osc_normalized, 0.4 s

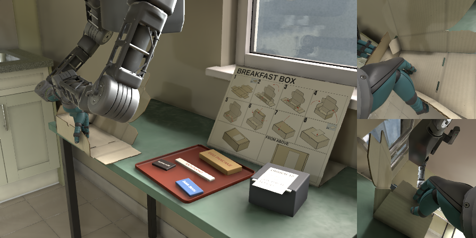R 157 -293 881, -12 80 -59, -9 58 81, 20, tips 15 30 125, 21 67 126, 4 64 125, -12 63 121. L 180 -103 830, 13 18 -97, 52 82 22, 96, tips 16 8 122, 21 -104 125, 4 -105 125, -13 -107 122. Base. Camera 507 1123 1330, -48 -81 -33, -86 51 0

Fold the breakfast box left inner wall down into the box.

[0.003, 0.009, -0.057, 0.000, 0.000, 0.000, 0.63, 0.000, 0.000, 0.000, -0.007, -0.018, -0.001, -0.006, 0.002, 0.000, 0.000, 0.000, 0.000, 0.000, 0.000, 0.000, 0.000, 0.000, 0.000, -0.73, 0.000, 0.000, 0.000, 0.000, 0.000, 0.000, -0.001, -0.006, -0.002, 0.000, 0.000, 0.000, 0.000, 0.000, 0.000]
